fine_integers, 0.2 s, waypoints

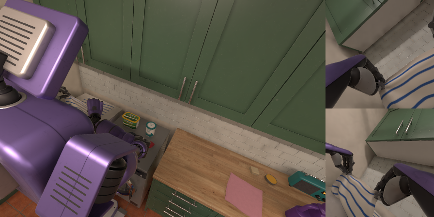R 686 413 199, 52 62 -59, 48 36 80, 0, tips 27 69 217, 37 91 220, 7 86 218, -22 88 213, -49 92 191. L 685 738 196, 79 5 -61, -61 -4 -79, 0, tips 25 -73 217, 38 -92 221, 7 -91 219, -22 -88 213, -48 -92 191. Camera -120 -542 1105, 78 22 -58, 39 -90 18
68565,41265,19878,10577,23772,12737,0,2654,6901,21700,3669,9089,22040,692,8589,21849,-2166,8790,21299,-4852,9191,19120,68531,73756,19607,-17246,16083,-7952,0,2537,-7291,21732,3783,-9185,22085,659,-9061,21895,-2168,-8804,21292,-4816,-9158,19121

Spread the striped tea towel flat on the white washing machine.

64998,41944,16878,10545,23937,12601,0,2972,9595,20657,3487,7254,21337,768,7998,21546,-2169,8797,21304,-4850,9257,19120,64950,74435,15607,-17550,16636,-7502,77,2976,-10221,20589,3506,-7114,21270,742,-8255,21499,-2169,-8877,21294,-4817,-9227,19122
